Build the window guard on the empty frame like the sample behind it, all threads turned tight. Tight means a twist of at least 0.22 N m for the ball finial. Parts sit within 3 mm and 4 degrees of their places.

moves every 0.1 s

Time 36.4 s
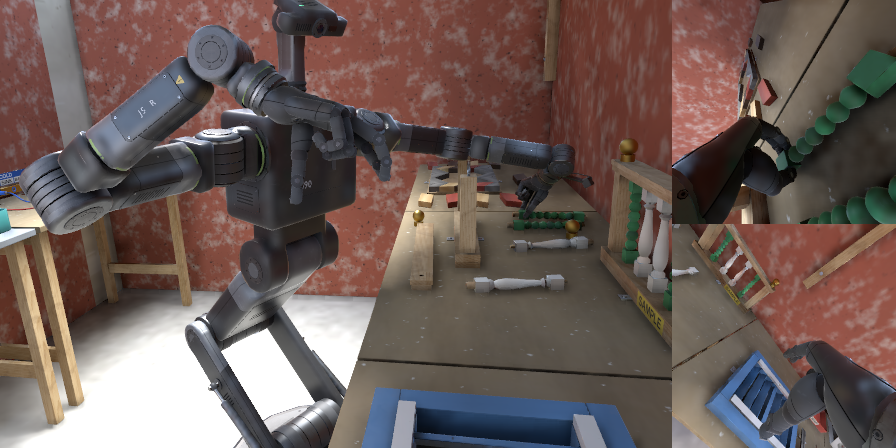C515 R495532412520594472598479498096t515488623i523606624m506606625r490540566l478539560e397533429 L641607636456589509481500402019t515471624i525437625m509436625r490460561l479460555e581549625

L501463498497503496500t504467486i496517494m496518492r500500497l500500498
L502462495495505491500t504472489i496514495m497515493l500500498
L504464490493507486500t504475491i497513496m500513495r500499497l500499498
L504467485492508481500t503477492i498512496m499512495l500499498
L504472478493509478500t502479493i498512496
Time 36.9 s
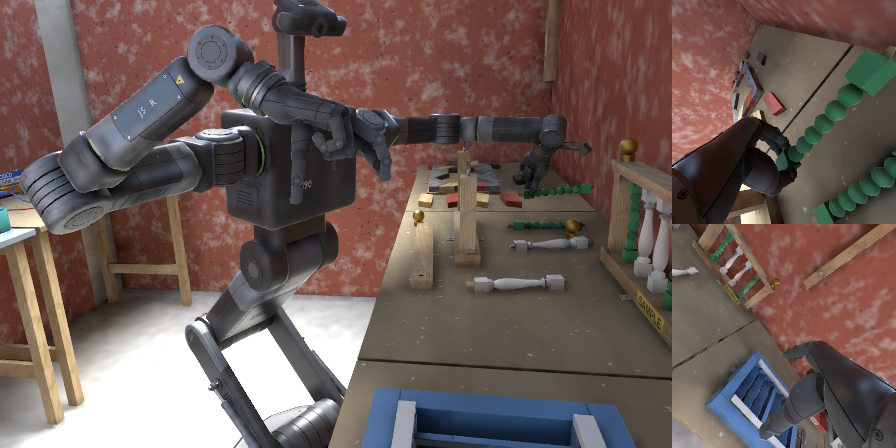C515 R495532412520594472598479498096t515488623i523606624m506606625r490540566l478539560e397533429 L643591633470595504472495404020t516472624i524436626m507436625r491460558l479460553e575538636

L503478471495508477500i498512496r499499499l500499499
L503483467496507476500t502477492
L503489464497505477500t502474491i498514496m500513495r499498499l500499499
L502493464498504478500t503472489i498515494m500514494
L501497470498503483500m499514494
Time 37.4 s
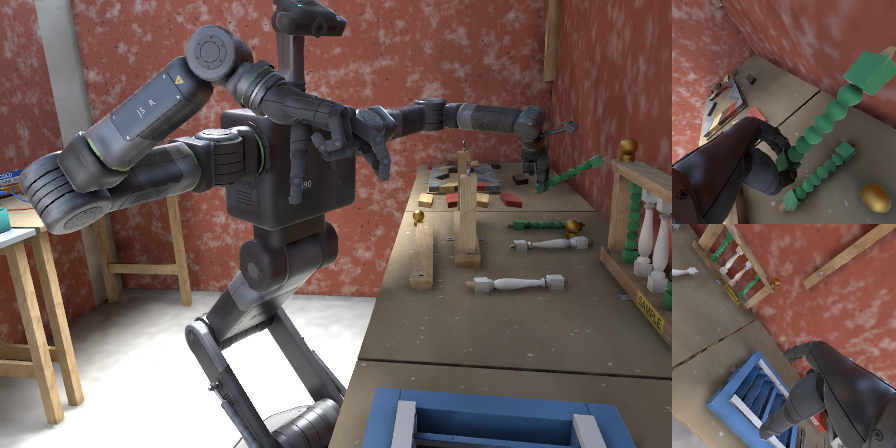C515 R495532412520594472598479498096t515488623i523606624m506606625r490540566l478539560e397533429 L645583615514599496459502409020t516472624i524437626m507437625r490458556l478458551e567529644

L500498479499502487500t502472490i498515495
L500499488
Lt503470489m499515494
L500499499499500500500t503471489
Lt503472489m500514494
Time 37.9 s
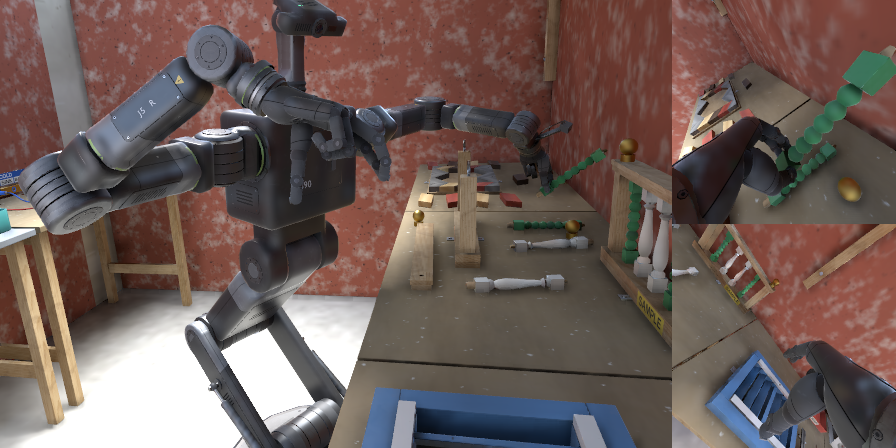C515 R495532412520594472598479498096t515488623i523606624m506606625r490540566l478539560e397533429 L646582609525597495458506409020t515472624i524437626m506437625r490457556l478458551e567528644

Lt503473490m500513494
Lt503474491i498514495m500513495 B499497501
Li498513495 B498489505
Lt502475491m499512495 B496478511
B493465518
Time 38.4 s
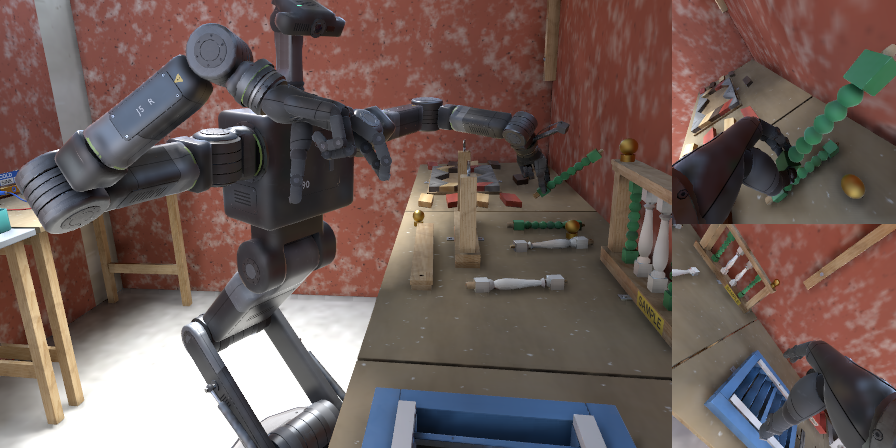C515 R495532410520594472598479499096t515488623i523606624m506606625r490540566l478539560e395533426 L642583610525597494459505409020t515472624i524437625m507437626r490457556l478458551e562528643

B491454523
B489445528
Lt503473490m499513494 B488439531
B487434533
B488432534
